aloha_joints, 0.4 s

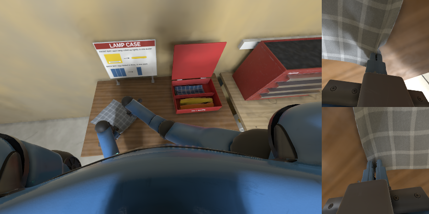R joints -46 31 55 0 -87 -97, 450 168 21, -1 0 -100, 60 80 -1, 9. L joints 21 -19 118 0 -99 -61, 297 299 25, -1 0 -100, -64 -77 1, 2. Torso joints 748. Base. Head -6 63. Camera 93 -6 834, 45 -5 -89, -10 -99 0
[0.364, -0.339, 2.060, -0.002, -1.728, -1.060, 0.02, -0.803, 0.545, 0.966, 0.002, -1.517, -1.692, 0.09, 0.748, 0.000, 0.000, 0.000, -0.102, 1.098]

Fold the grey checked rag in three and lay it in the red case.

[0.364, -0.339, 2.060, -0.002, -1.728, -1.061, 0.02, -0.807, 0.544, 0.989, 0.002, -1.539, -1.689, 0.36, 0.748, 0.000, 0.000, 0.000, -0.102, 1.098]
